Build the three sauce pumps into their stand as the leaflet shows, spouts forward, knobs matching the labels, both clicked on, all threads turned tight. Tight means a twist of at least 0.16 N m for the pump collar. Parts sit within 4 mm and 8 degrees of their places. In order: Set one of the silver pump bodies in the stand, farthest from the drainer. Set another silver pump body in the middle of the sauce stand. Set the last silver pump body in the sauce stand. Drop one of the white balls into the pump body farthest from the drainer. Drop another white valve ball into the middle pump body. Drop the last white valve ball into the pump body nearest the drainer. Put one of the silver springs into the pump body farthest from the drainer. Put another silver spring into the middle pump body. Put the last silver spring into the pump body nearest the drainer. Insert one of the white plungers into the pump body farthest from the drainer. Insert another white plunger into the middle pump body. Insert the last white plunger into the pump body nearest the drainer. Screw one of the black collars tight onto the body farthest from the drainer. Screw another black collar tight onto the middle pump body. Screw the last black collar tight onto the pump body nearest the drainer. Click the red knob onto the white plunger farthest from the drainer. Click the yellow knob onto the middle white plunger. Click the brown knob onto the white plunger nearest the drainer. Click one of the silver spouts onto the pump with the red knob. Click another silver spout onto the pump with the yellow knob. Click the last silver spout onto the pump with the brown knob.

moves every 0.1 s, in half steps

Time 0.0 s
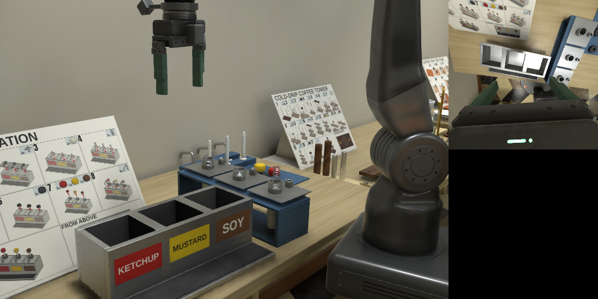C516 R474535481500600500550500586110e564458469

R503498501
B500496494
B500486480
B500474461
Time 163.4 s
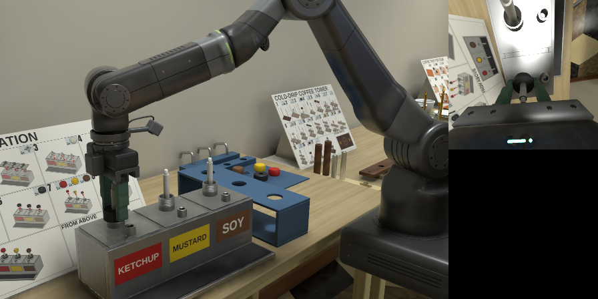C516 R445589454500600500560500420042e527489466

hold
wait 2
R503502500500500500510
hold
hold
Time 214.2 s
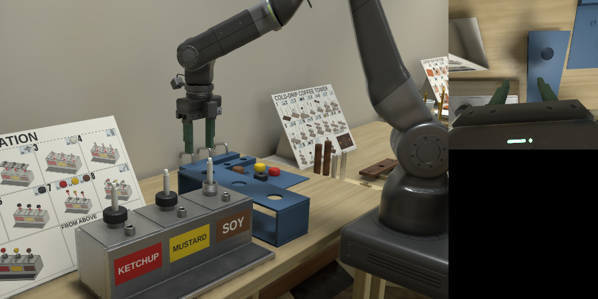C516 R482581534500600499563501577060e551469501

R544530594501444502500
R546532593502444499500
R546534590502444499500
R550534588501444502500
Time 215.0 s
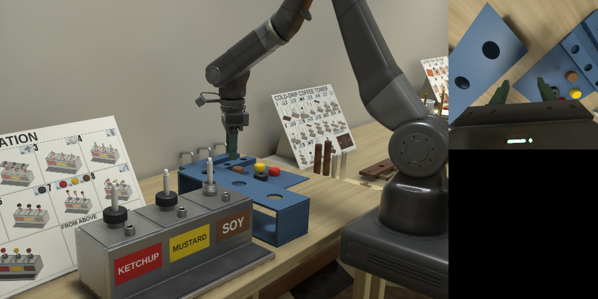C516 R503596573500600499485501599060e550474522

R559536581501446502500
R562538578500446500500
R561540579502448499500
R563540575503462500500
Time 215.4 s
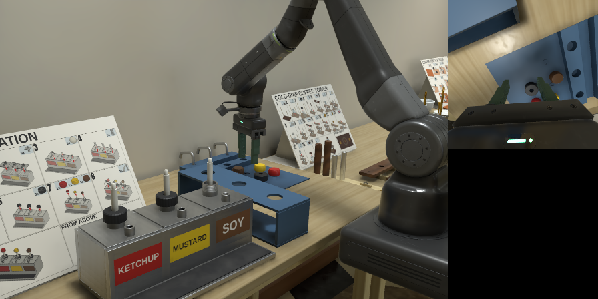C516 R516605590500600499449500586060e551479535

R561538569503478500500
R550528552
R533518533
R517506515500500500500
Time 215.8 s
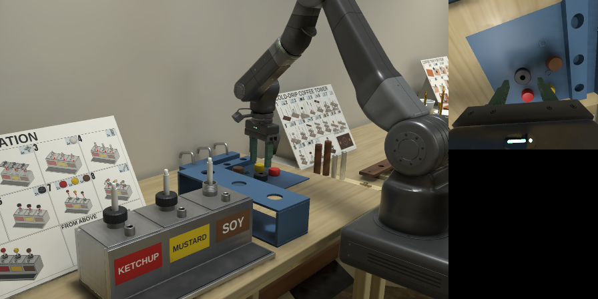C516 R525611600499600500444500583060e553483544

hold
hold
hold
hold
hold
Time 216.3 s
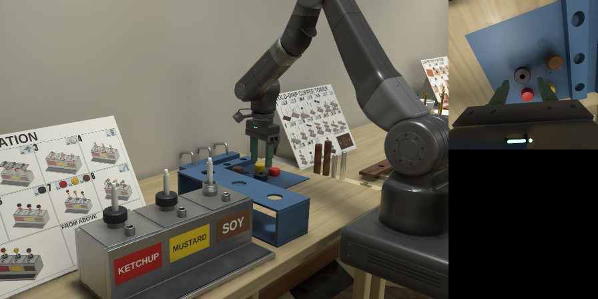C516 R525611600499600500444500583060e553483545

R499500496
hold
hold
hold
R502510499
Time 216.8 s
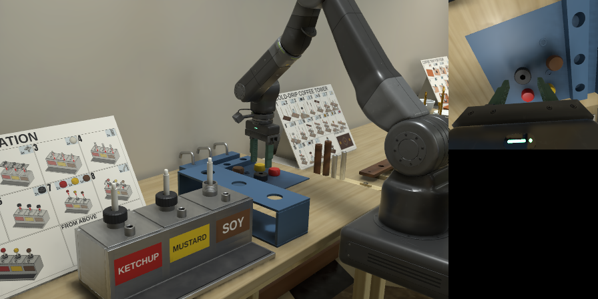C516 R525611600499600500444500583060e553483545

R502524499
R502536499
R502540499502500499500
R502534499
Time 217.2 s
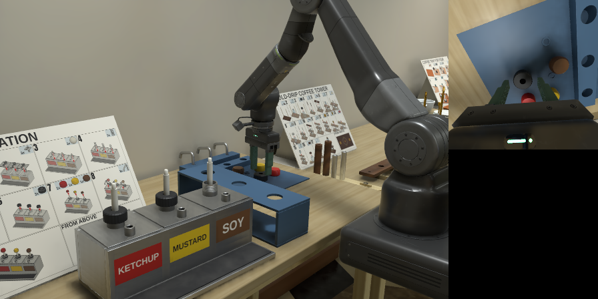C516 R525617600500600500444500583060e550487548

R502522499
R502510499
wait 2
R499498498500500500460
R500498497500500500460
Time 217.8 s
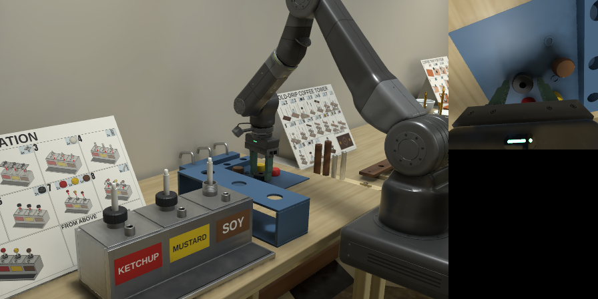C516 R525621600500600500444500583060e549489549

R502500499500500500460
hold
R500498500500500500460
R500498497500500500490
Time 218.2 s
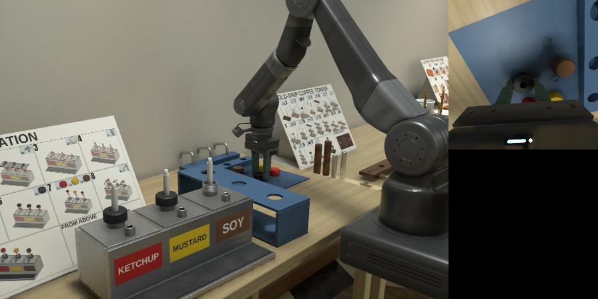C516 R525621600500600500444500583042e549489549

R500498497500500500490
R502498499500500500490
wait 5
R499480496501498502500
R496458488501492502500
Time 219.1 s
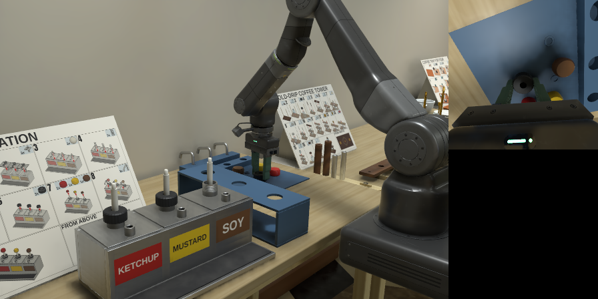C516 R525620600500600500444500583042e549488548

R489436466500476500500
R482422441499460498500
R475420424500448500500
R471426416500442500500
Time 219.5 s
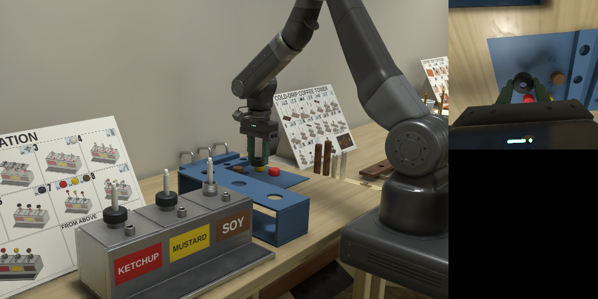C516 R521605589500600501424499565042e554477536

R470434412499438498500
R469438410500436500500
R470442407498436501500
R468444406498434501500
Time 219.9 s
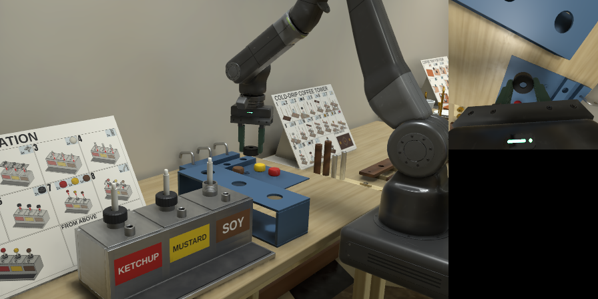C516 R515593572500600501404500529042e559468519

R467446404499432498500
R468448401499432498500
R468450401498432501500
R468454401498430501500
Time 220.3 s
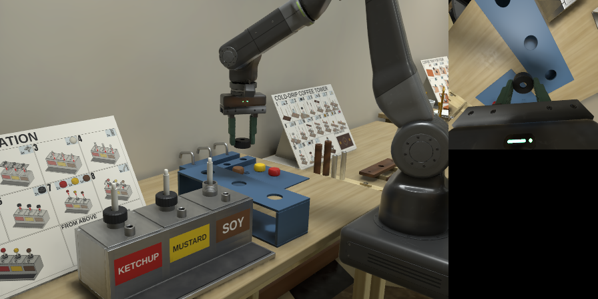C516 R508582552500600501402501478042e565463506

R468456401498430501500
R466458400497430500500
R465460398500430500500
R465462398500428500500
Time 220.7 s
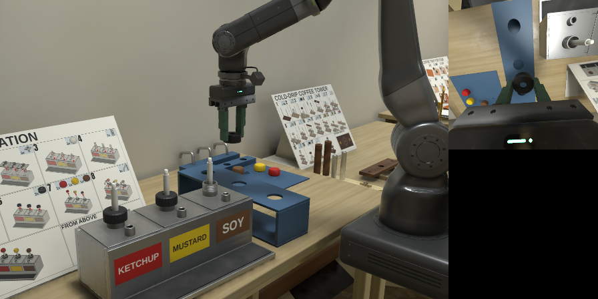C516 R501572530500600500427500432042e570461497

R465466398498426501500
R464472397497430500500
R464482397497442500500
R466494403498458501500
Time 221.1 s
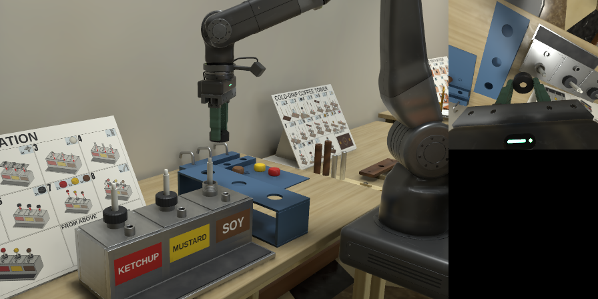C516 R492565505500600501475501403042e571460491

R475510428498478501500
R486522458
R493518485
R500506497500500500500
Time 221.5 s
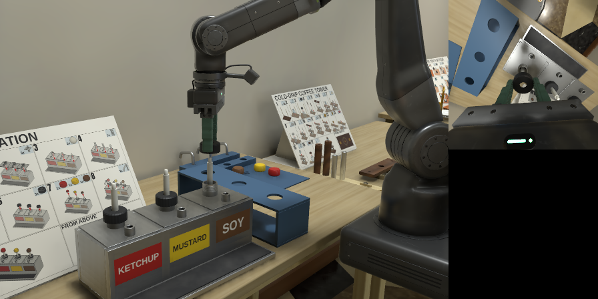C516 R488568494500600500485500401042e567461487

hold
hold
R501500502
hold
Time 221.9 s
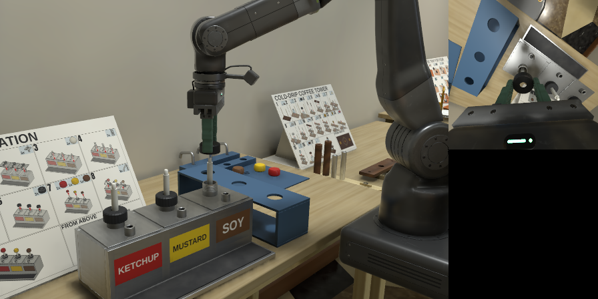C516 R488569494500600500485500401042e567461487

R501500504
hold
R502500503
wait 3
R503500500
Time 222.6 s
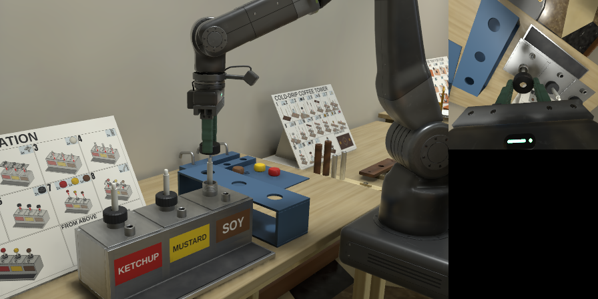C516 R488569495500600500485500401042e567462487

R503506500
R503516500
R503524500
R503534500
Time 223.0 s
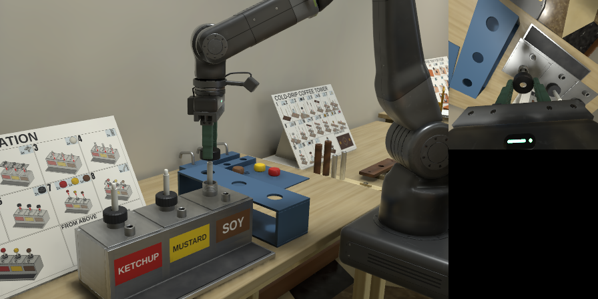C516 R488573495500600500485500401042e565462487

R501546502
R501558502
R501562502
R503552500
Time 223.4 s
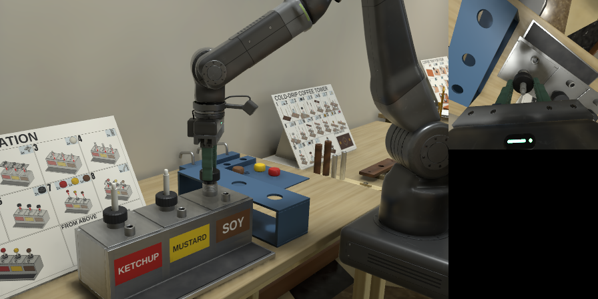C516 R488585495500600500485500401042e558465486

R503534500
R503516500
hold
hold
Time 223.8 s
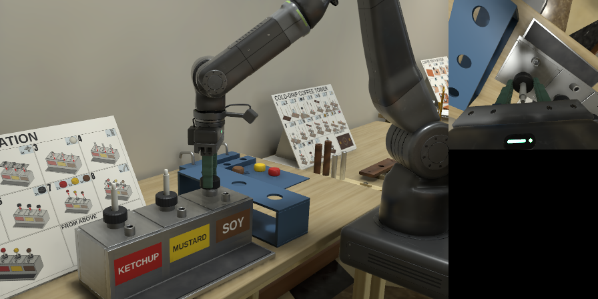C516 R488588495500600500485500401042e555466486

R501502502500546500500
R501502502500592500500
R501502502500610500500
R501502502500612500500
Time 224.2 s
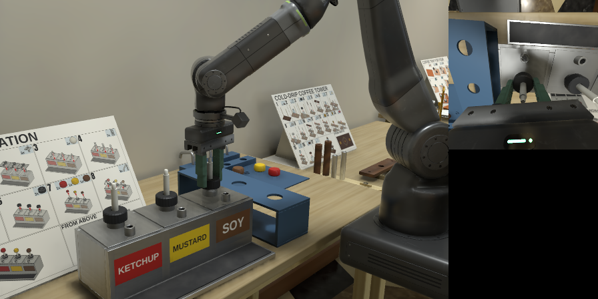C516 R488588495500600500438500422042e555466486

R501502502500612500500
R501502502500612500500
R500502500500612500500
R500502500500612500500
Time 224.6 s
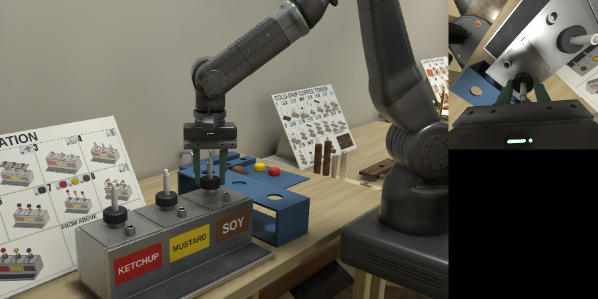C516 R488588495500600500400500492042e555466486

R500502500500612500500
R500502500500614500500
R500502500500614500500
R500502500500612500500
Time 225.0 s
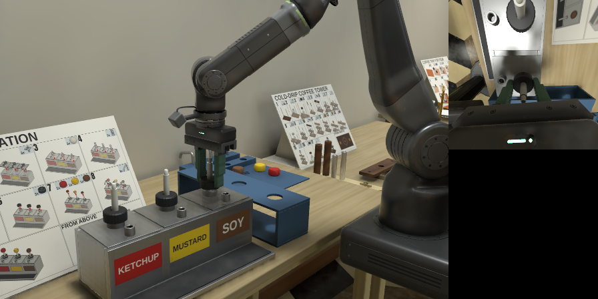C516 R488588495500600500427500568042e555466486

R500502500500612500500
R500502500500612500500
R498502501500612500500
R498502501500612500500
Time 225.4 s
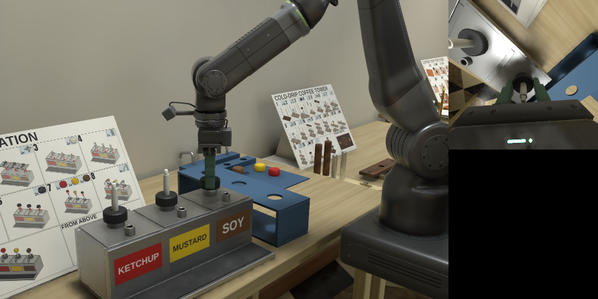C516 R488588495500600500510500599042e555466486

R500502503500612500500
R500502503500612500500
R500502503500614500500
R500502503500614500500
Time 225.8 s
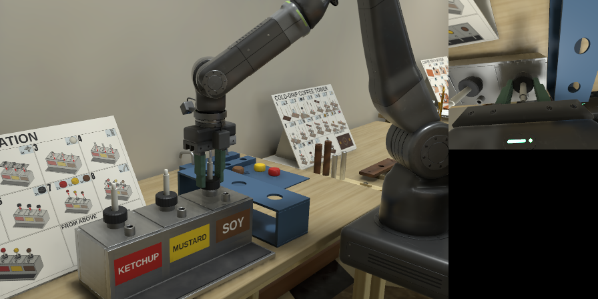C516 R488589495500600500573500568042e555466486

R500502503500612500500
R500502503500612500500
R500502503500612500500
R501502502500612500500
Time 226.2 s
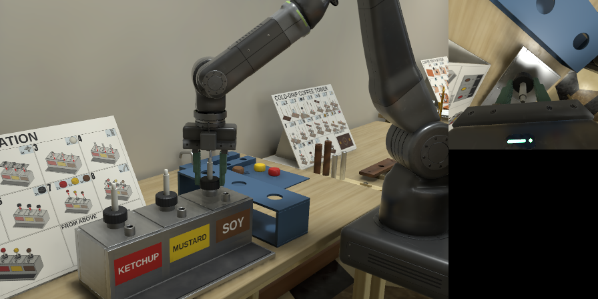C516 R488589495500600500600500492042e555466486

R501502502500612500500
R501502502500612500500
R501502502500612500500
R501502502500606500500
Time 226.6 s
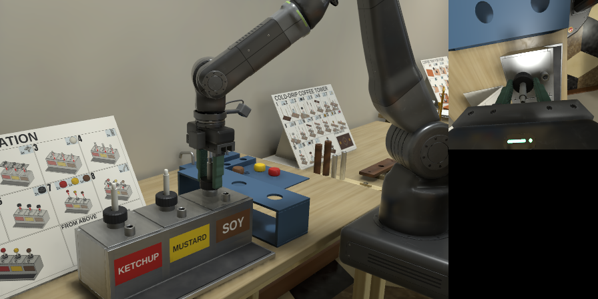C516 R488589495500600500562500422042e555466486

R501502502500568500500
R501502502500526500500
hold
hold
R501500502
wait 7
R501498502500500500510
hold
hold
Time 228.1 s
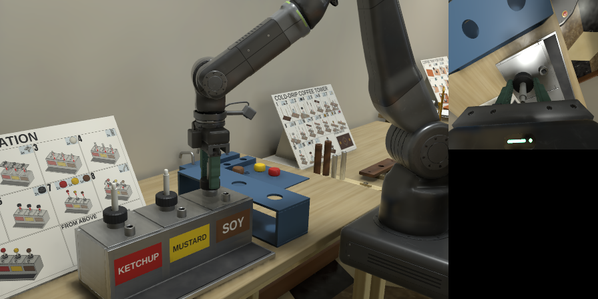C516 R488589495500600500537500407042e555466486

hold
hold
hold
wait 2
R503500500
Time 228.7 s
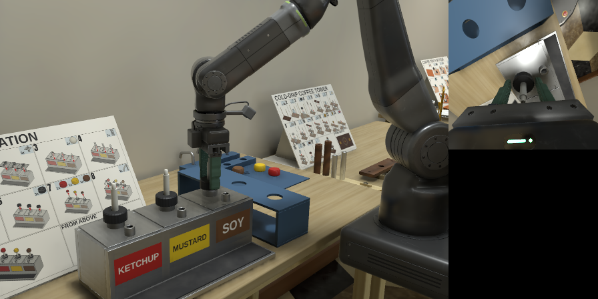C516 R488589495500600500537500407052e555466486

R503500500500472500500
R503502500500428500500
R503500500500398500500
R503500500500390500500
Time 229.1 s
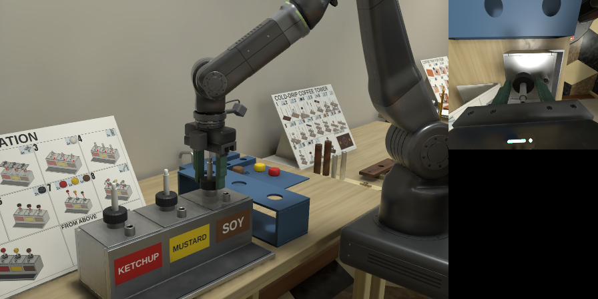C516 R488589495500600500580500440052e555466486

R501498502500390500500
R501500502500390500500
R501500502500390500500
R503498500500388500500
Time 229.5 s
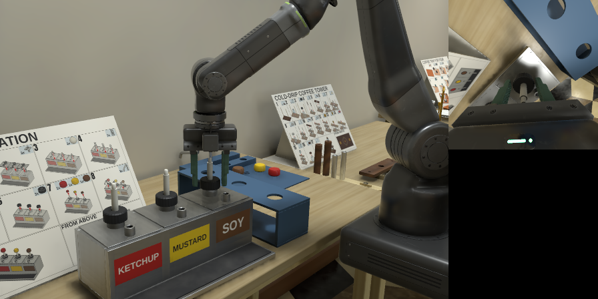C516 R488589495500600500598500517052e555466486

R503498500500388500500
R503498500500390500500
R503500500500390500500
R501498502500390500500
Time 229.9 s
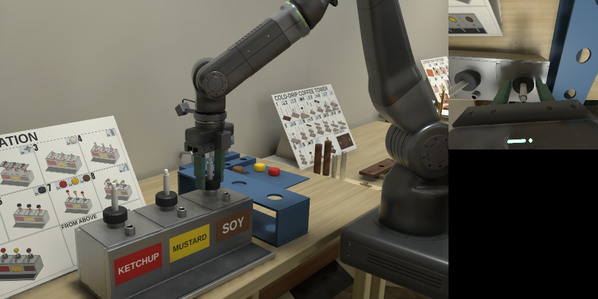C516 R488589495500600500563500578052e555466486

R501498502500390500500
R503498500500388500500
R503500500500388500500
R503500500500390500500
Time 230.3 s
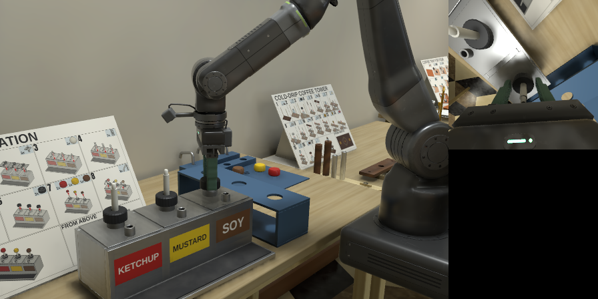C516 R488589495500600500485500599052e555466486

R501500502500390500500
R501498502500390500500
R501498502500390500500
R503498500500388500500
